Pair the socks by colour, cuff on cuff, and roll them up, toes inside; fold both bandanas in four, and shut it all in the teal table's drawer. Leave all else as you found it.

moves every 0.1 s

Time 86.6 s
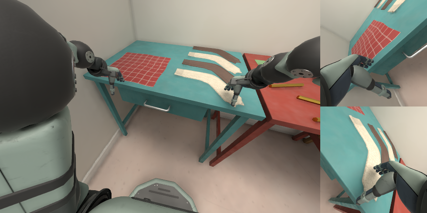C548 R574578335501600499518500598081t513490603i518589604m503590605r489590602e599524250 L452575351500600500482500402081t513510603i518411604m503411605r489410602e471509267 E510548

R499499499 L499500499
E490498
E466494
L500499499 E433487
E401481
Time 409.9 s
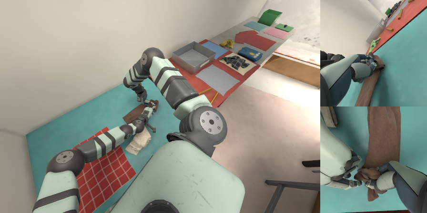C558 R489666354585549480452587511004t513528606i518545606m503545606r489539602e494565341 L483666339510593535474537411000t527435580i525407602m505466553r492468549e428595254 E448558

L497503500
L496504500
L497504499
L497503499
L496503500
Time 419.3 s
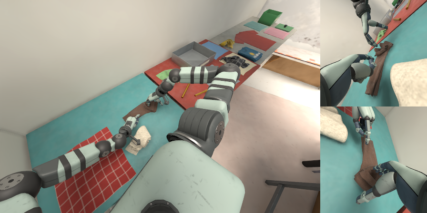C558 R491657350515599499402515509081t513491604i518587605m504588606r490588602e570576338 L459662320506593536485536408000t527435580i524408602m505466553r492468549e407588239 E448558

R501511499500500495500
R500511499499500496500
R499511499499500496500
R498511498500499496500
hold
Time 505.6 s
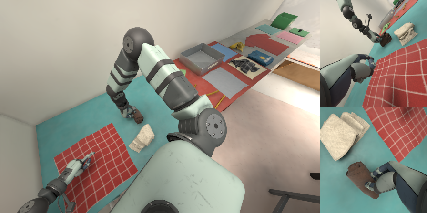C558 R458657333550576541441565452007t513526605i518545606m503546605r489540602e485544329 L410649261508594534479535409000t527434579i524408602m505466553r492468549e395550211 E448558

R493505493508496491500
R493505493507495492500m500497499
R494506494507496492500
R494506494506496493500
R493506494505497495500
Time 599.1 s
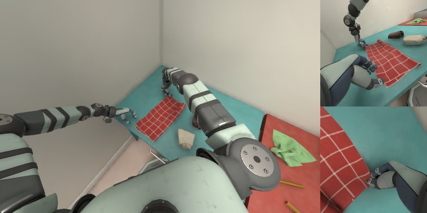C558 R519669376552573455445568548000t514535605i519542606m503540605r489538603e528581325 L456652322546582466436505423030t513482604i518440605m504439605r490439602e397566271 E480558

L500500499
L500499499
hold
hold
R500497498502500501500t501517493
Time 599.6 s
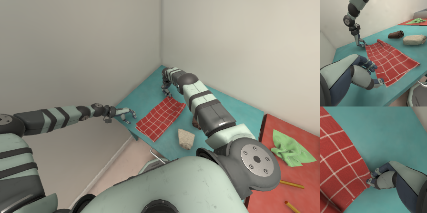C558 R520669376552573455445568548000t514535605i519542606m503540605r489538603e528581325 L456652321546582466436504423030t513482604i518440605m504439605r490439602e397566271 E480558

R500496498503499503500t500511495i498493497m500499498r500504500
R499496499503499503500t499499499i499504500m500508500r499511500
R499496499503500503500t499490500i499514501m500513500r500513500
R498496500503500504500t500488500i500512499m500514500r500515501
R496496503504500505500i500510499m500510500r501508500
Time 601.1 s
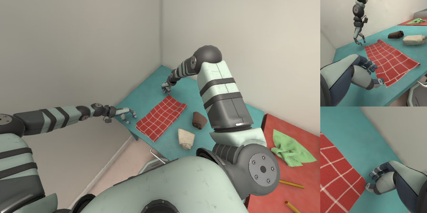C558 R514660378520596482429527565019t513524604i518555605m503555605r490555602e537554325 L456652321546582466436504423030t513482604i518440605m504439605r490439602e397566271 E480558

R501493496505501506500
hold
hold
hold
R509502493502498502500
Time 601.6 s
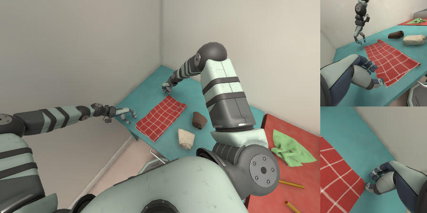C558 R515659377515598487428520566019t513524604i518555605m503555605r490555602e540552325 L456652321546582466436504423030t513482604i518440605m504439605r490439602e397566271 E480558

R518505488504497505500
R522506486505497507500
R522506486506497507500
R521507485506496507500
R521507486505496506500
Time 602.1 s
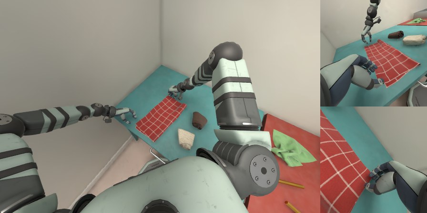C558 R525662370503600498422504563019t513524604i518555605m503555605r490555602e551552325 L456652321546582466436504423030t513482604i518440605m504439605r490439602e397566271 E480558

R521507486505496506500
R520507486505497506500
R516508488504498505500
R511509491502499503500
R509510492501500502500
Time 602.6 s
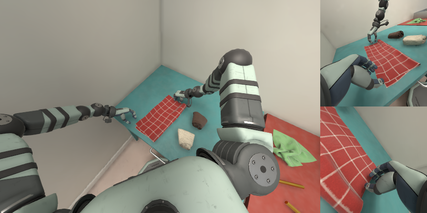C558 R534667364494600504420493560019t513524604i518555605m503555605r490555602e562557326 L455652322546582466436504423030t513482604i518440605m504439605r490439602e396566271 E480558

R509508492501500502500
R509505492
R509502492
R509500492
R509499492
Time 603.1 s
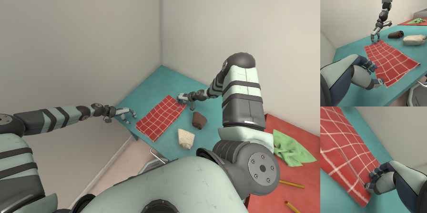C558 R539669361493600505420491560019t513524604i518555605m503555605r490555602e566560325 L456652321546582466436504423030t513482604i518440605m504439605r490439602e396566271 E480558

R509499492
R509499492
R509500492
R508498492
R503491493499503498500
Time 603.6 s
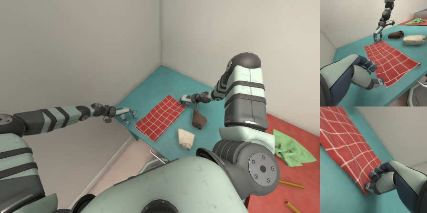C558 R543669357494600505421492560019t513524604i518555605m503555605r490555602e569559324 L455652321546582466436504423030t513482604i518440605m504439605r490439602e396566271 E480558

R497483494497506496500
R495480494496507495500
R493480493497506496500
R485481490500505499500
R477482486502503502500
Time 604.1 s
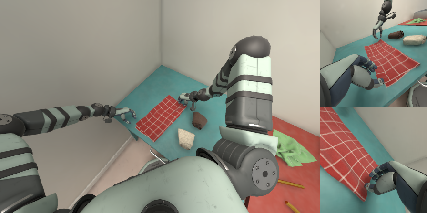C558 R538659353499600502427498569019t513524604i518555605m503555605r490555602e564546322 L456652322546582466436504423030t513482604i518440605m504439605r490439602e397566271 E480558

R473482484504502504500
R472482484504502504500
R472483484504502504500
R472483484504502504500
R472482484504502505500
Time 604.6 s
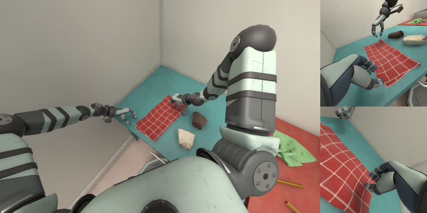C558 R523649345491599509431487571019t513524604i518555605m503555605r490555602e560539320 L456652322546582466436504423030t513482604i518440605m504439605r490439602e397566271 E480558

R474484485504502504500
R485490490
R495496496
R500499499500500501500
R501500499
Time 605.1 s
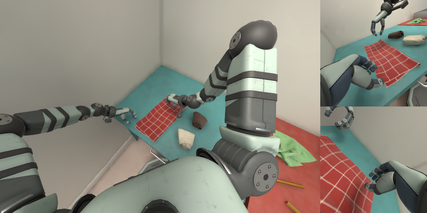C558 R517646342488599513432483572019t513524604i518555605m503555605r490555602e558537319 L456652322546582466436504423030t513482604i518440605m504439605r490439602e397566271 E480558

hold
hold
hold
R499500499
hold
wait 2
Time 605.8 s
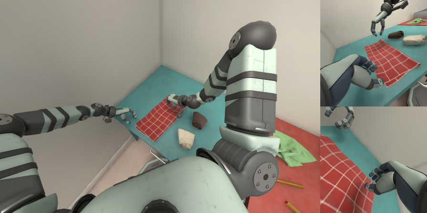C558 R517646342488599512432483572019t513524604i518555605m503555605r490555602e558537319 L456652322546582466436504423030t513482604i518440605m504439605r490439602e397566271 E480558

B499501497
B497503490
B494507479
B492510467
B489514456
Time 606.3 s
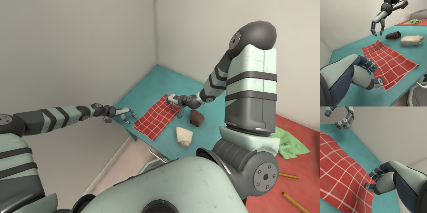C558 R517646342488599512432483572019t513524604i518555605m503555605r490555602e558537318 L456652321546582466436504423030t513482604i518440605m504439605r490439602e397566271 E480558

B486517447
B484520440
B483522434
B482523429
B481524425
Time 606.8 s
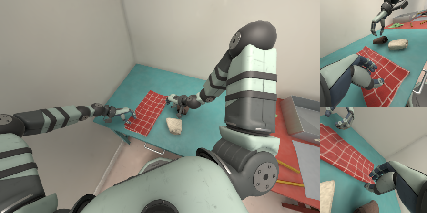C558 R517646342488599512432483572019t513524604i518555605m503555605r490555602e558537319 L455652322546582466436504423030t513482604i518440605m504439605r490439602e397566271 E480558

B481525423
B481526422
B481525424
B482523428
B484522433
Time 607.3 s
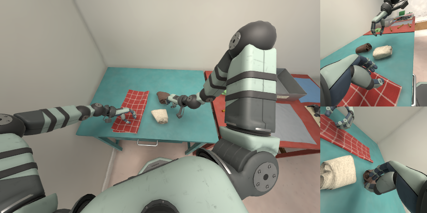C558 R517646342488599512432483572019t513524604i518555605m503555605r490555602e557537319 L456652322546582466436504423030t513482604i518440605m504439605r490439602e397566272 E480558

B485520439
B486517447
B488514455
B491511465
B494507476
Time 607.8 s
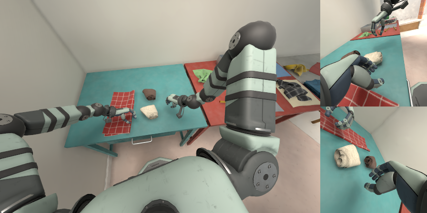C558 R517646342488599512432483572019t513524604i518555605m503555605r490555602e557537319 L456652322546582466436504423030t513482604i518440605m504439605r490439602e397566272 E480558

B497504488
hold
hold
hold
hold
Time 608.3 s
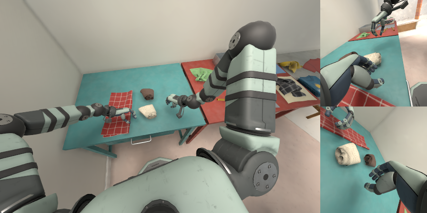C558 R517646342488599512432483572019t513524604i518555605m503555605r490555602e558537319 L456652322546582466436504423030t513482604i518440605m504439605r490439602e397566271 E480558

hold
E508499
E532495
E565490
E595485
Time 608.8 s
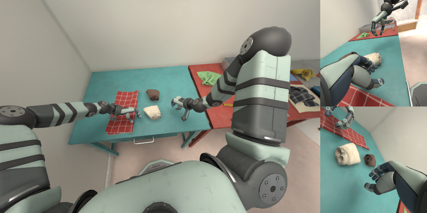C557 R529646339490599514441483579019t513524604i518555605m503555605r490555602e567537311 L466652326542582461428504431030t513482604i518440605m504439605r490439602e402567283 E487557

E612482
E609483
E587486
E553492
hold
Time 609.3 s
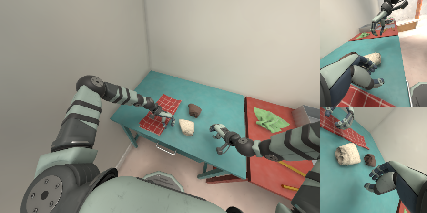C553 R578648309498599517487483598019t513524604i518555605m503555605r490555602e597539267 L516654329517582445403504476030t513482604i518440605m504439605r490439602e439568323 E516552

hold
hold
hold
hold
hold
R483501500499501500500t500497500i500503500m500503500r500504500 L489500501503496502500t500502500i500497500m500498500r500497500
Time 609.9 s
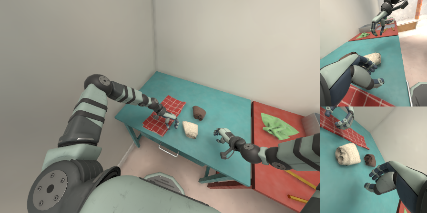C552 R580648307499599517491483598019t513524604i518555605m503555605r490555602e598539264 L519654328515582445402504478030t513482604i518440605m504439605r490439602e442568325 E518552

R466502501497502500500t500494500i500506500m500506500r500507500 L479501504507492504500t500506500i500494500m500494500r500494500
R459503501496503500500t500490500i500509500m500509500r500510500 L474501506508490504500t500507500i500493500m500493500r500493500
R459502501496503499500t500489500i500511500m500510500r500511500 L474501505508490504500t500506500
R460503501496503500500 L475501505508491505500
R461503501497503500500 L476501505508491505500
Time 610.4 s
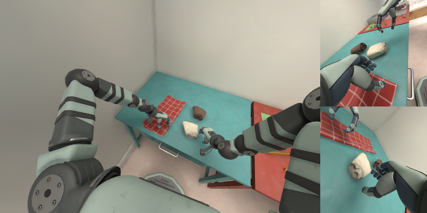C552 R559650308500600510496490599043t513512604i518567605m503567605r490568603e578536276 L506655332517591461408500461044t512489604i518433605m504432605r489432602e433561322 E518552

R461503501497503500500 L477501505508490505500
R462503500496504500500e445498510 L477501505508490504500
R462503500496504500500e460502506 L476501505509491504500
R463503501497503500500e475506505 L477502504508491505500
R467505506497503500500e489512508 L482503504506492505500
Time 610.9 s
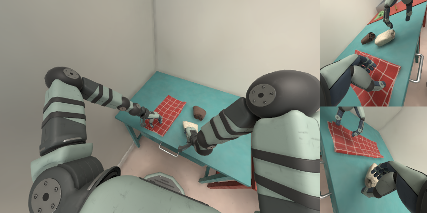C552 R538652309500600504500496600045t513511604i518568605m503568605r490569602e553536282 L493657336514597478417500445044t512489604i518433605m504432605r489432602e424556318 E518552

R473508510497502500500e500517510 L487505504504494505500
R475510513498502500500e504521511 L489506504504494506500
R475510513498502500500e504524511 L488506504503494506500
R474509512498501500500e504525511 L488505504503495505500
R473509511498501500500e504528511 L487505503504495505500
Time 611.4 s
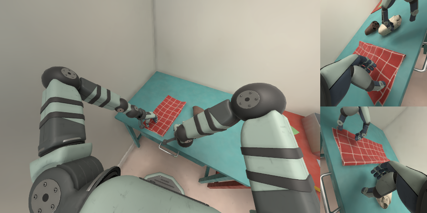C552 R523658316500600499503501600045t513511604i518568605m503568605r490569602e553547287 L486660339507599486423496436044t512489604i518433605m504432605r489432602e422556317 E518552

R473510511498501501500e499527509 L487506503504494505500
R474510512498501501500e495525507 L487506504503494505500
R473509512498501500500e495528507 L488505504503494505500
R474509511498501500500e495532507 L488505503504494505500
R474510512498501500500e494533505 L488506503504494505500
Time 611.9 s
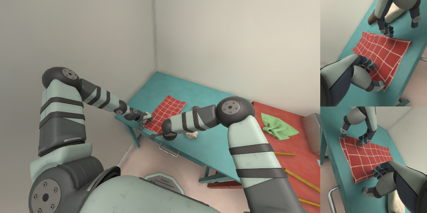C552 R508663323500600494505506600045t513511604i518568605m503568605r490569602e552563291 L478664342499600493432494427044t512489604i518433605m504432605r489432602e422556317 E518552

R476509511498501500500e492532504 L488506503503495505500
R485505506 L493503501502497503500
hold
hold
L501498499
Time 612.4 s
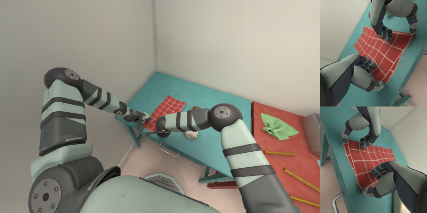C552 R502666326500600493506507600045t513510604i518568605m503568605r490569602e549571292 L476666343496600495435493424044t512489604i518433605m504432605r489432602e423557318 E518552

hold
hold
hold
R502499499
hold
hold
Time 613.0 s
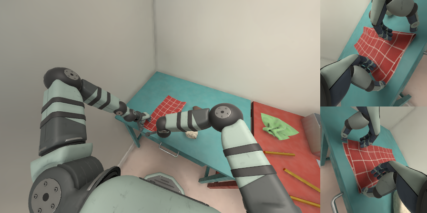C552 R503666326500600493506507600045t513511604i518568605m503568605r490569602e550571292 L476666343496600495435493424044t512489604i518433605m504432605r489432602e423557318 E518552

hold
R502503498500496500500 L501503499
R504507498500491500500 L501506499499500501500
R505508498499489501500 L502507499e504508503
R505508497499488501500 L502507499
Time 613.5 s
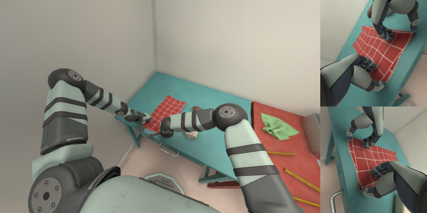C552 R504668326500600492495508600045t513510604i518568605m503568605r490569602e553571292 L476668343495600494435492424044t512489604i518433605m504432605r489432602e424558319 E518552

R505508497500489500500 L501507499
R504507497500490500500 L501506499500500500500
R502503498500493500500 L500504498
hold
hold
hold
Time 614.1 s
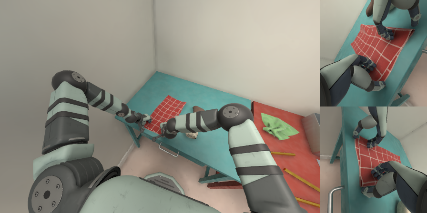C552 R505671325502600492480508598045t513511604i518568605m503568605r490569602e557571292 L476671343495600494435492424044t512489604i518433605m504432605r489432602e424560319 E518552

R501500499
L501500499
R500501499
L501501499
L500501499
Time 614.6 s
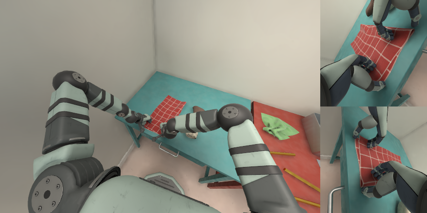C552 R505671325502600492480508598045t513511604i518568605m503568605r490569602e556571292 L476671343495600494435492424044t512489604i518433605m504433605r489432602e425561320 E518552

R501501498 L500501499
Lm500499500
R501501499
hold
Li500499501m500498501
hold
